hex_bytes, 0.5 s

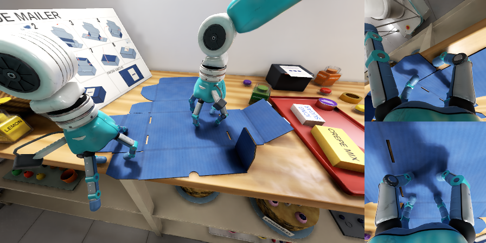R 70 257 314, 0 100 0, -75 -1 66, 62, tips 0 -38 123, 37 0 123, 0 38 123, -37 0 123. L -152 266 172, 14 99 0, -99 14 -7, 40, tips 0 27 111, 96 0 109, 0 -27 111, -92 0 112. Base. Head 0 41. Camera 273, 0 66 75, 100 0 0

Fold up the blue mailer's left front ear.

80080080080080080075B8008017EF80D8007F38008008007F48007F87FF80C81F800800800AF7800800800800800800800800800800800800800800800800800
